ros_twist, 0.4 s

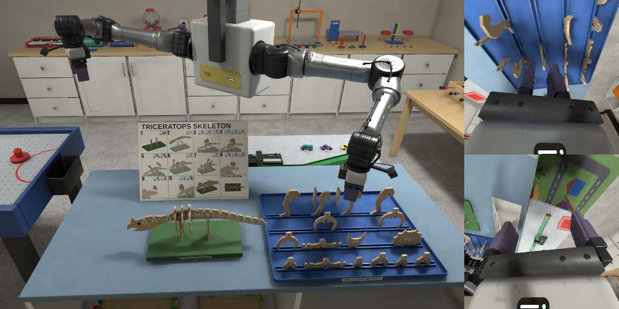R 463 -388 420, 0 0 -100, -40 -91 0, 94. L 272 636 177, -1 -1 -100, 97 24 -1, 24. Base. Camera 1126 765 813, -70 -47 -53, -56 83 0

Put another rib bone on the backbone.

right_twist: {linear: {x: 0.000, y: 0.000, z: 0.000}, angular: {x: 0.00, y: 0.00, z: 0.00}}
right_gripper: {position: 0.094}
left_twist: {linear: {x: -0.138, y: 0.172, z: -0.013}, angular: {x: 0.00, y: -0.01, z: 0.51}}
left_gripper: {position: 0.024}
cmd_vel: {linear: {x: 0.000, y: 0.000}, angular: {z: 0.000}}
